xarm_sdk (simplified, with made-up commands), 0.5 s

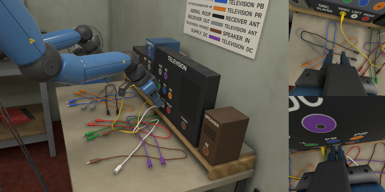R 628 22 882, 58 1 -81, 1 -100 0, 11. L 488 277 904, 42 0 -91, -1 -100 0, 27. Base. Camera 235 -730 1308, 36 83 -43, 92 -38 5
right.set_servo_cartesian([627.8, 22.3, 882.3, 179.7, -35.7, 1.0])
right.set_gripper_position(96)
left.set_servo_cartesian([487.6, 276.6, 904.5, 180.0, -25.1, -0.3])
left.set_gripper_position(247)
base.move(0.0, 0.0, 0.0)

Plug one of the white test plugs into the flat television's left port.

right.set_servo_cartesian([627.9, 22.3, 881.9, 180.0, -36.3, 0.8])
right.set_gripper_position(232)
left.set_servo_cartesian([489.1, 276.6, 903.6, 180.0, -25.0, -0.3])
base.move(0.1, 0.1, 0.0)
